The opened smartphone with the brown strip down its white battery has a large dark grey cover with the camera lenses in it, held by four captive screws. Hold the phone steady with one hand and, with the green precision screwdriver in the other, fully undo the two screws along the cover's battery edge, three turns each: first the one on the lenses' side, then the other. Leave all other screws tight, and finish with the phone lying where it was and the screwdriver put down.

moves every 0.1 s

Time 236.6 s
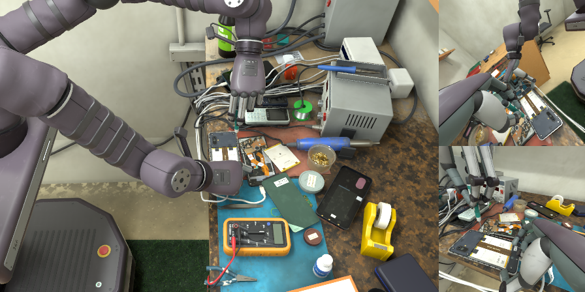C551 R504689380500587550600498504036t515506629i515578630m507535580r491532570l478532563e419575342 L512664404496599490513510599003t515467639i524451640m507447641r491471561l478467554e434614458

L503508497501536501500
L502507497501526501500
L501504497502515501500
hold
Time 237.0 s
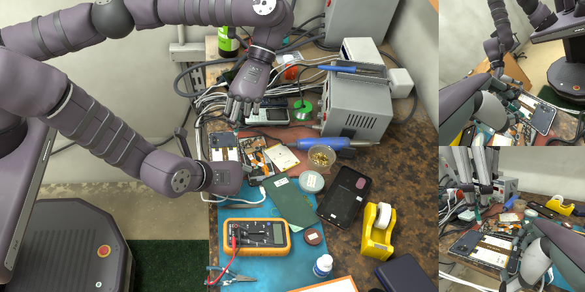C551 R504689379499587550600498504036t515506629i515578630m507535580r491532570l478532563e419575342 L512666404492599492545511588003t515467639i524451640m507447641r491471561l478467554e442620439

hold
L502502499
hold
hold
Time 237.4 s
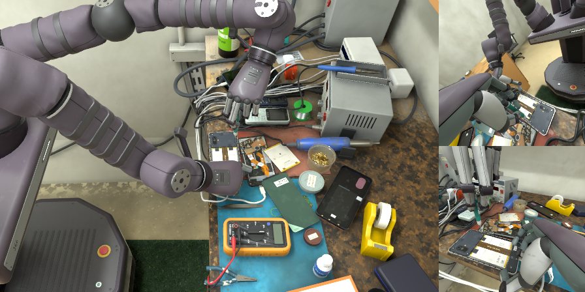C551 R504689379499587550600499504036t515506629i515578630m507535580r491532570l478532563e419575342 L512666404492599493547510588003t515467639i524451640m507447641r491471561l478467554e442620438

L503504498
L503506498
L503507498
Ri499501501 L503506499
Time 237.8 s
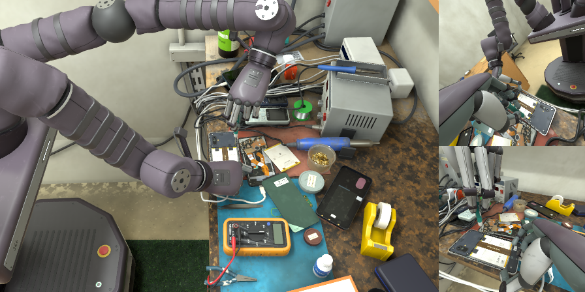C551 R504689379499587550600499504036t515506629i515578630m507535580r491532570l478532563e419575342 L512667403492599494547509588003t515467639i524451640m507447641r491471561l478467554e443621437

L503505500
hold
hold
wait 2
L502503500500496500500
